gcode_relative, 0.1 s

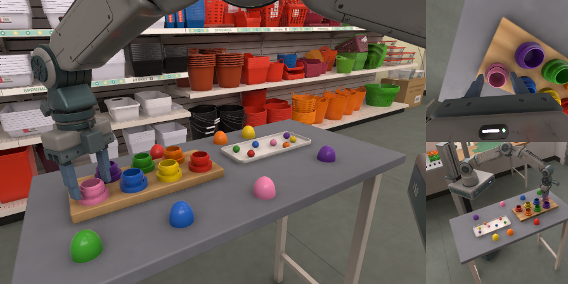R 719 145 53, 0 -1 -100, 0 -100 1, 59. Base. Camera 291 424 304, 44 -82 -36, -89 -46 -4

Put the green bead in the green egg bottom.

G91 G1 X0.3 Y-0.4 Z3.9
